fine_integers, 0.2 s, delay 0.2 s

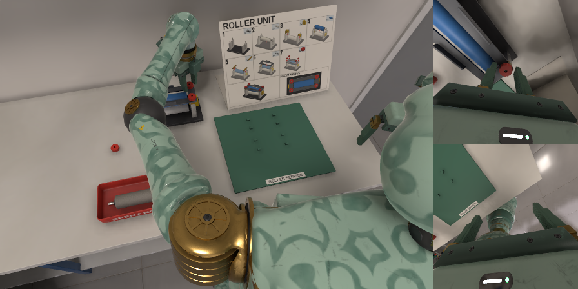R 350 -177 1067, 0 0 -100, -9 -100 0, 110. L 608 362 975, 1 0 -100, 82 -58 0, 37. Base. Camera -5 225 1584, 52 3 -85, 7 -100 0
35033,-17659,106729,-31348,1363,80,11000,60829,36159,97451,27890,14457,99,3742,0,0,0

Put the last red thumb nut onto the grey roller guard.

35019,-17661,106743,-31348,1364,75,11000,60847,36154,98605,27930,14398,85,3742,-1,-7,-1
